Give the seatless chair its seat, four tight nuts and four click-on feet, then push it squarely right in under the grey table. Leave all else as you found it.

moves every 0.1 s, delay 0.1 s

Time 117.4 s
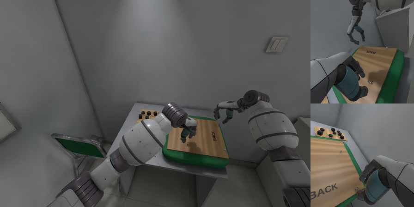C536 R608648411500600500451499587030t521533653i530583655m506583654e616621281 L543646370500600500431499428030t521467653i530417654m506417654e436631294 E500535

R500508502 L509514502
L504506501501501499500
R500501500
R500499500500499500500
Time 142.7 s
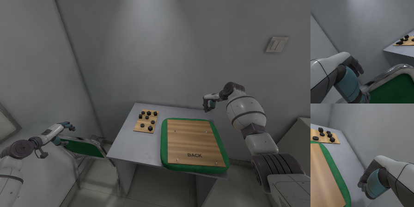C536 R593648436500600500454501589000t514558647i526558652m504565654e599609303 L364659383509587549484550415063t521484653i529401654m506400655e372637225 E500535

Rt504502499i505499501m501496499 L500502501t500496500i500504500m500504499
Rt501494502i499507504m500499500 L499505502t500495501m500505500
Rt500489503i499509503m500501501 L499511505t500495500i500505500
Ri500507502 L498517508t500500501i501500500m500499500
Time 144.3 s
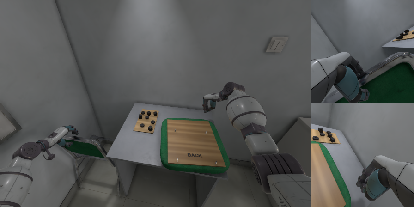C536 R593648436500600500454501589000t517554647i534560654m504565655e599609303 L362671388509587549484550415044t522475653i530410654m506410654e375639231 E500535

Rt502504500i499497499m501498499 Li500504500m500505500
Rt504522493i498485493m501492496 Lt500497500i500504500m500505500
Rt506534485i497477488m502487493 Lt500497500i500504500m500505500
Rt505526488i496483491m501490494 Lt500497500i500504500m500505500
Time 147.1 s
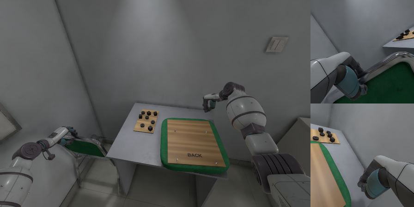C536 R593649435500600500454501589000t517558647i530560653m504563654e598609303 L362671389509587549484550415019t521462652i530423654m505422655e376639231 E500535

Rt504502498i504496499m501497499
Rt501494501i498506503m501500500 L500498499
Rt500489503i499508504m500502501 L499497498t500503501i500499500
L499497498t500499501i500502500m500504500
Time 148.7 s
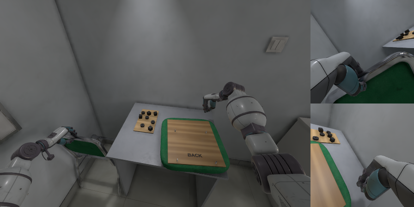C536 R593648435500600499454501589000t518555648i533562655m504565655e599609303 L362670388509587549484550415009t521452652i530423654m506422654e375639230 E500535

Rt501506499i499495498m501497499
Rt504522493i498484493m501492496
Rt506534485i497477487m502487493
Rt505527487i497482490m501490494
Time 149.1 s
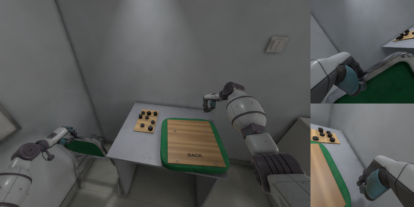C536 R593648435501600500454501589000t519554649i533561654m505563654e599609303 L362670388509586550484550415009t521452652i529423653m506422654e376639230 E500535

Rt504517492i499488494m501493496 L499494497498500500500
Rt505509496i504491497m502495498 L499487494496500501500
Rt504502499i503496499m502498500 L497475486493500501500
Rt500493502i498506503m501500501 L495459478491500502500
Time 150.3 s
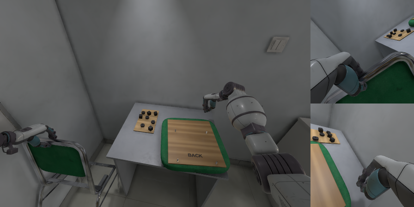C536 R593648435501600499454501589000t518557647i532559653m504562653e599609302 L357643356503598518481518403009t522453653i529424654m506425654e355621211 E500535

Rt506510496i506491497m501495498 L501478447e501496454
Rt504502499i505496499m501498499 L509482450e508502456
Rt501494501i499505502m501500500 L520484457e512505461
Rt500489503i499508503m500502501 L529485465e512506468
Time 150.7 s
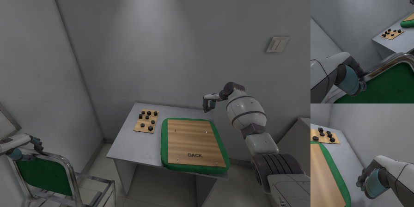C536 R593648435500600499454501589000t518559647i534557652m504563654e599609303 L356639337503599515481515403009t521453652i529424654m506423654e356620193 E500535

L530486474e510505477
L525486482e506503485
Rt501505499i499495498m501498499 L515487490e502500493
Rt504522492i498484493m502492496 Le499498498
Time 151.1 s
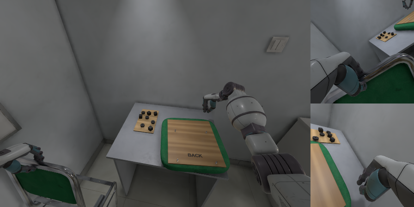C536 R593648435501600499454501589000t518548650i533566656m504565655e599609303 L367638324502599516481516403010t522454653i529424654m506424654e362623182 E500535

Rt506534484i497476487m502488493 L502489498
Rt505527487i497482491m501490495
Rt504517492i499489494m501493496
Rt506510496i505491497m502496498 B497501499
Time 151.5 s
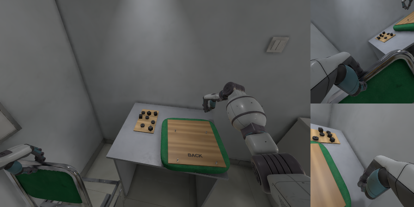C536 R593649435501600499454501589000t515557647i527561653m503563654e599609303 L369639323503599515481516403009t523454653i529424654m506424654e363623182 E500535

Rt504503498i504496499m502498499 B489504495
Rt501495501i498505502m501500500 B477509491
Rt500489503i499508503m500502501 B465514486
B455518482
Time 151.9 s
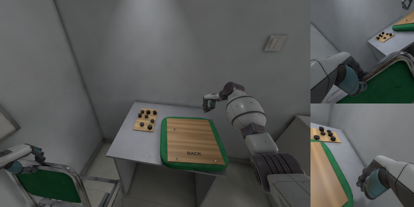C536 R593650435501600499454501589000t518557647i533560653m504564654e598608301 L369639322503599515481515403010t523454653i529424654m505424654e362623180 E500535

B448521479
Rt501505498i499495498m500498499 L501489496 B442523477
Rt503522492i498484493m501492496 B439525475
Rt506534485i497477488m502488494 B437526474
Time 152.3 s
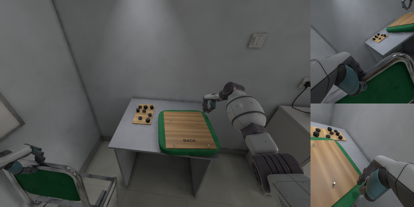C536 R593649435501600499454501589000t519549650i533564655m504565655e599609303 L369638323502599516481516403010t523454653i529424654m505424653e363623182 E500535

Rt505526488i497483491 B438526475
Rt504516493i499489495m501493497 B441524476
Rt506509496i506491497m501495498 B447522478
Rt505502499i505496499m501497499 B454518481
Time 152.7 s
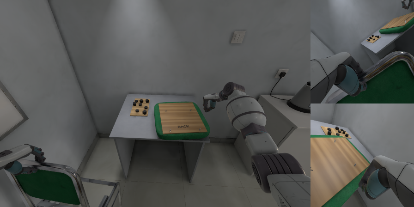C536 R593648436501600500454501589000t514558647i526561653m504564654e599609299 L369638323502599515481515403010t523454653i529424654m506424654e361623181 E500535

Rt501494501i499504502m501500500 B463515485
Rt500489503i499508503m500502501 B474510490
Rm500502501 B485506494
hold
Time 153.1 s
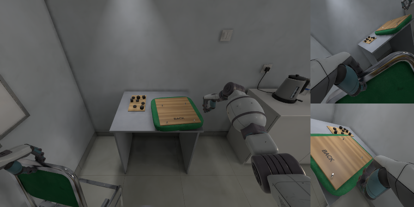C536 R593648436501600500454500589000t518555648i533562654m504564655e599609304 L369638323503599515481516403010t522454653i529424654m506424654e362623183 E500535

Rt502510497i499493497m501496498
Rt504526490i498482492m501491495
Rt506534484i497477488m502488493
Rt504523489i494485492m501492495
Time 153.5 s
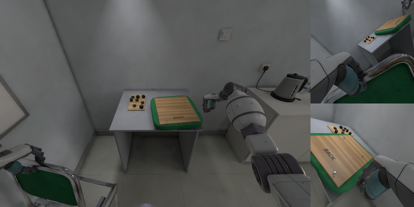C536 R593649435501600499454501589000t519556648i535559653m504563654e599609302 L369639323502599515481515403010t522454653i529424654m506424654e362623181 E500535

Rt502510495i497494497m502494497
Rt503503498i503496498m502495498
Rt502496501i503500501m502497499 L502490499499500499500
Rt499489503i501506503m501500500
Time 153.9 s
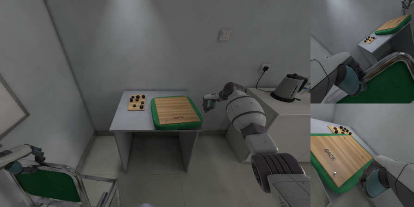C536 R593649435501600499454501589000t519563646i533557652m504564654e599609303 L369639323502599516481516403010t523454653i529424654m506424653e363624182 E500535

Rt498486504i501509504m501501501 L501489498
Rt498486504 L502489497
Rt498487503 L505489498500502500500
Rt497487503i502507502m500502501 L510489499500504500500
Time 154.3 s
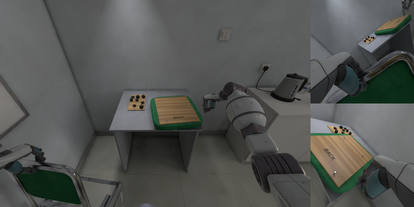C536 R593649435501600499454501589000t519560646i533559654m505563654e599609303 L369639323503599515481515403010t522454653i529424654m506424654e362623182 E500535

Ri503508502 L518489500500507501500
L525489500501510501500
Rt501510497i499493498m500496498 L531489500501513500500
Rt505526490i497482492m501491495 L533488500500514499500
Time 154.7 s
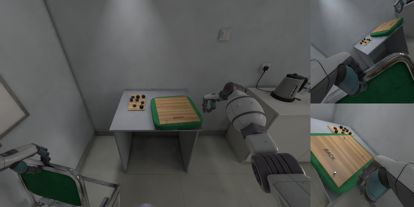C536 R593649435501600499454501589000t516548649i535566655m505565655e599609303 L375639323504599514472515405010t523454653i529423654m506425653e361622183 E500535

Rt507534485i496476488m502488493 L534489500500514499500
Rt505524489i495486492m502489494 L534489501500515499500
Rt503514493i499494497m502491495 L534489501500515499500
Rt504508496i505496499m502492497 L534488501500514499500
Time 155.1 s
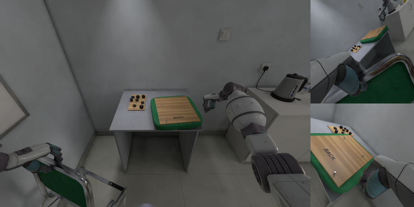C536 R593649435501600499454501589000t517560646i530555651m504565654e599609303 L387639324506599514456515411010t523454653i529423654m506425653e357619188 E500535

Rt504502499i506500502m502494498 L534489500499514499500e493498519
Rt500494501i501507503m501497499 L534489500499515500500e493498521
Rt499488504i500511504m501499500 L535489501500515500500e492494524
Rt499489503m501500500 L537489501500516500500e491492527
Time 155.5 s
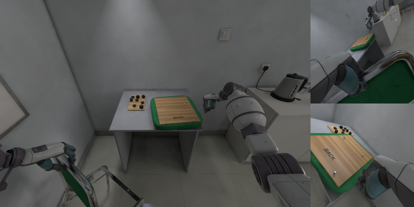C536 R593649435501600499454501589000t518559646i534555652m504565655e599609303 L401638325509599512439515422010t523454653i529424654m506424654e355618195 E500535

L540490501499518500500e491494532
Rt499500499i499498499m500498499 L543490502500519500500e495497537
Rt502518494i498487495m501493497 L545489503500520500500e498500541
Rt505531487i497478490m501489494 L547488502500520500500e503503543
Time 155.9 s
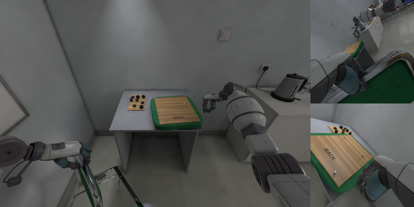C536 R593649435501600499454501589000t517549649i534564655m505564655e599609303 L419639326511599508420514442010t523454653i529424654m506425654e352617208 E500535

Rt505528487i497482491m501489494 L548489502500520500500e508507545
Rt504519491i501488494m501492495 L549489502500520500500e513510547
Rt506512495i506492497m503494497 L548489502500521500500
Rt504504498i504498500m503497499 L547490503499521499500
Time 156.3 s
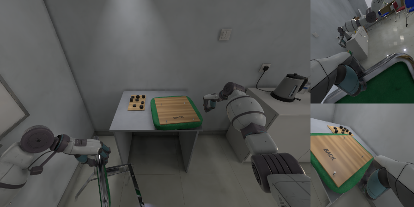C536 R593649435501600499454501589000t514557647i529558653m502564654e599609303 L439639327511599505406512467010t523454653i529423654m506425653e356620226 E500535

Rt501496501i499508504m502498500 L547489505499520499500
Rt500489503i499511504m500500501 L547489506500520500500
Ri500508503 L547488506500520500500
L546489507500520501500
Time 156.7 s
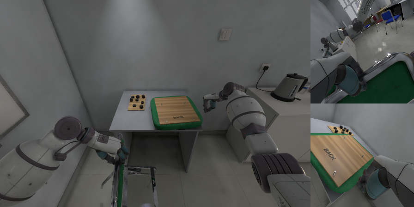C536 R593649435501600499454501589000t517555647i533560654m505565655e599609303 L458639330512599501401513496010t523454653i529424654m506424653e366625246 E500535

Rt501502500i500499500m500498499 L546489508500520501500
Rt504519494i498487494m501493496 L545489508501520501500e542505547
Rt506532487i497478489m502488493 L542489507501520501500e541503544
Rt505529487i498482490 L538489505501520501500e538498541
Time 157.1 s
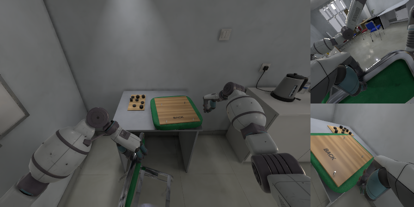C536 R593649435501600499454501589000t518552649i533559654m505563655e599609303 L477639333512599497404512525010t523454653i529424654m506424653e382629266 E500535

Rt505521490i500488493m501493495 L531489503501520501500e531494536
Rt506513494i506491496m501494497 L524488501501520501500e526491532
Rt504505497i503496498m501496498 L518489499501520501500e514482532
Rt501496501i499507504m501499500 L516489498500520501500e504472534
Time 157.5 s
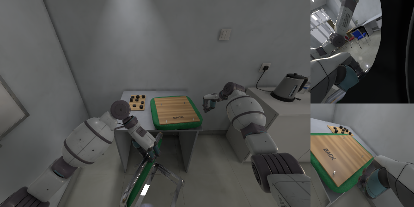C536 R593649435501600499454501589000t517558647i533556652m504564654e598609303 L489639335510599496413511549010t523454653i529424654m506424653e395628280 E500535

Rt500489504i499510505m500501501 L514489499500520501500e503469534
Rt500490503i500508503 L514489498500520501500e507471532
L513490494500520501500e506470530
Rt501502500i499498499m501498499 L511490489501520501500e503468528
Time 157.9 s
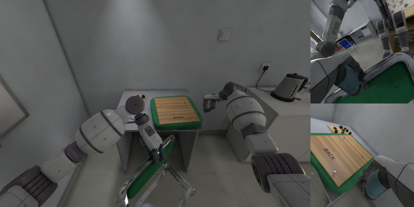C536 R593649435501600499454501589000t518551649i533563655m504565655e599609303 L497639335508599493434510574010t523454653i529424654m505424653e398618293 E500535

Rt504519494i498487494m501493496 L507491479501520501500e500474520
Rt506532486i497479489m502488493 L504492468501520501500e497477515
Rt505529486i498481490 L501492459500520501500e494477512
Rt505520491i500486493m501493496 L499492455500520501500e493478511
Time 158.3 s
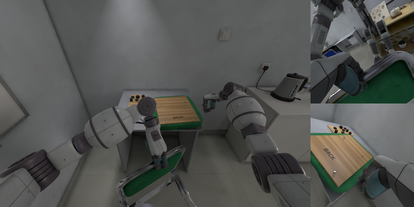C536 R593649435500600499454501589000t518556648i531560653m504563654e598609302 L500639327505600492458509590010t523454653i529424654m506424653e399608301 E500535

Rt506512494i506489496m501494497 L499493454500520500500e496484509
Rt504505497i503495498m501497499 L499494455500519500500e498483510
Rt500495501i498506503m501499500 L499497463500516500500e501486509
Rt499488503i499510504m500502501 L499501473500513501500e503487509
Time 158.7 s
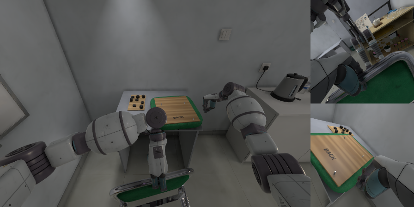C536 R593649435500600499454501589000t519559647i534556652m504564654e599609303 L500640309503600492486509599010t523454653i529424654m506424653e397601305 E500535

L500507494499508501500e504485510
L500508517500504500500e506486510
Rt501501500i500498499m501499499 L500505540e509489510
Rt503519494i498487494m501493496 L500503551501499501500e514489512
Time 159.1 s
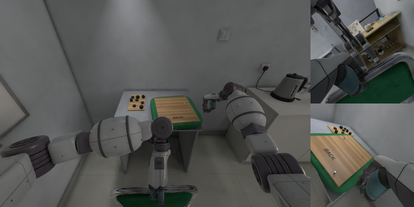C536 R593649436500600500454501589000t518548649i533565655m504565655e598609303 L500646305502599490500510599012t522455653i529424654m506422653e399597308 E500535

Rt506532487i497478489m502488494 L501500558501499501500e516475520
Rt505529487 L500500559e518473521
Rt505519491i500486493m501492496 L500502558e521481517
Rt506512495i506489496m501494497 L500507555502499501500e525489514
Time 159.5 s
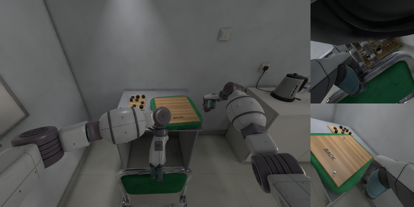C536 R593649435501600499454501589000t515556648i525562653m504564654e599609303 L500651328502599488500512599012t522456653i529424653m506423653e406591314 E500535

Rt504504498i503495499m501497499 L501509555t504461481e529480518
Rt500495501i498507503m501499500 L500511556e533479519
Rt499488503i499509504m500502501 L500513556503500501500e537486514
L500513554e542494512
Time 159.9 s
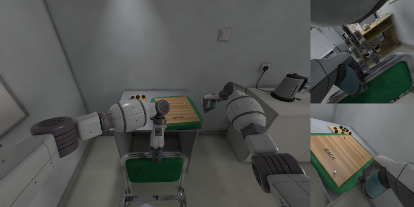C536 R593649435501600499454501589000t518558647i533558653m504564654e599609303 L499657351502599486499514599013t522457654i529425653m506423653e418586320 E500535

L501514550e544496510
Rt501501500i499497499m501498499 L501513546505500501500e546496508
Rt503519494i498486494m501493497 L500511538505500501500e544495505
Rt506532486i497478488m502488493 L500509530e539496503
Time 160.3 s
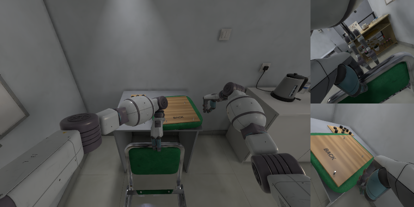C536 R593649435501600499454501589000t518549649i533564656m504565655e599609302 L499665372502599483500517599015t522459654i529425653m506423653e440586324 E500535

Rt505529486 L500505520e527496502
Rt505519491i500487493m501493496 L500508512t503464486i500516494m501510497e515498501
Rt506512495i506490496m501494497 L500505506505500502500t501485496i500506498m500504499e501498501
Rt504504498i502495499m501497499 Lt500499499i500499500m500499500
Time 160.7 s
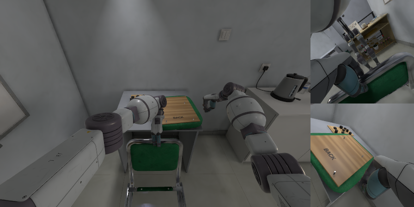C536 R593649436501600499454501589000t516557647i530560653m504564654e598609303 L499670381502599484499516599016t522461655i529425653m506423653e457585324 E500535

Rt500494502i498507504m501499500 Lt500499499
Rt499488504i499509504m501501501 Lt500499500i500498501m500498501
Rt500489504 Lt500499500i500498501m500498501
Rt500490503i501506502m500501501 Lt500501500i500497500m500497501
